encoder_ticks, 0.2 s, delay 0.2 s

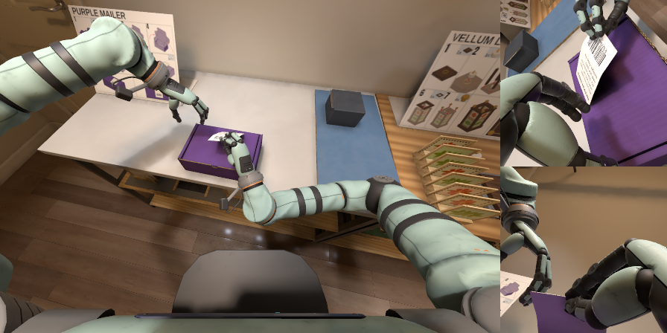R joints 57 28 -81 117 -37 -91 142, 453 70 945, 79 56 -25, 38 -13 91, 0, tips 13 33 103, 18 41 105, 4 42 105. L joints 83 65 -63 93 137 -82 -23, 529 174 947, -1 9 -100, -4 100 9, 52, tips 13 -7 105, 18 -71 105, 3 -72 105. Torso joints 193. Base. Head 0 49. Camera 167 1 1295, 51 0 -86, 0 -100 0
2694,2368,1123,3380,1631,1008,3660,0,13,33,103,18,41,105,4,42,105,2992,2791,1334,3101,3607,1115,1790,52,13,-7,105,18,-71,105,3,-72,105,193,0,0,2048,2049,2601

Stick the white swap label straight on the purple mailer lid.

2663,2347,1102,3318,1510,978,3739,0,15,45,99,17,32,101,3,39,102,2992,2791,1334,3101,3607,1115,1790,53,13,-7,105,18,-72,105,4,-72,105,193,0,0,2048,2048,2601
